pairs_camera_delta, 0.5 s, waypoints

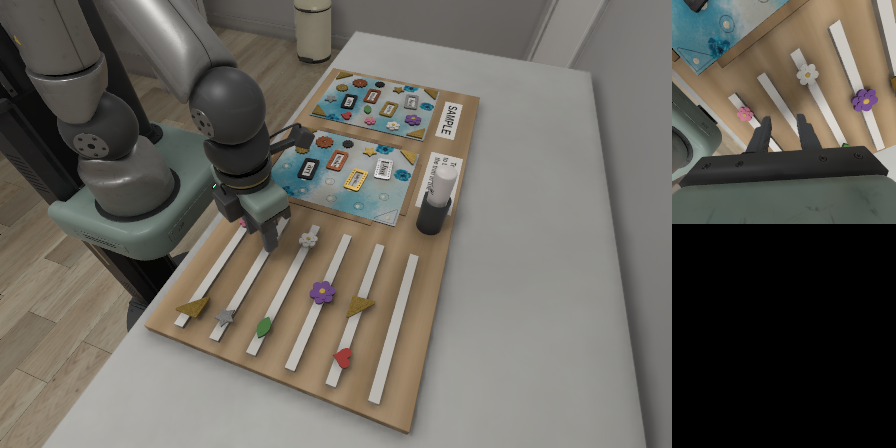R -114 16 554, -1 62 78, 68 58 -46, 36. Camera 503, 1 -63 -78

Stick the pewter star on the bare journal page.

position x=-39 y=+97 z=-71 rotation rx=-0.5 ry=+12.3 rz=+16.1
